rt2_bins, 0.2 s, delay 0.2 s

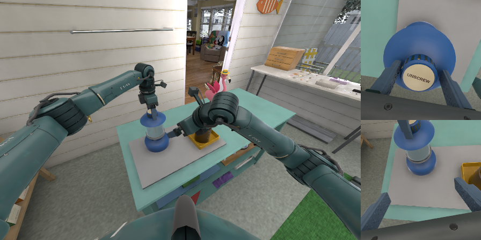R 455 7 293, 47 47 -74, 71 -70 1, 110. L 606 162 242, 0 1 -100, -87 -50 -1, 67. Base. Camera 115 3 607, 77 2 -63, 3 -100 0

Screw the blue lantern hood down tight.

0 128 128 128 128 128 128 0 128 127 128 127 126 211 100 128 128 128
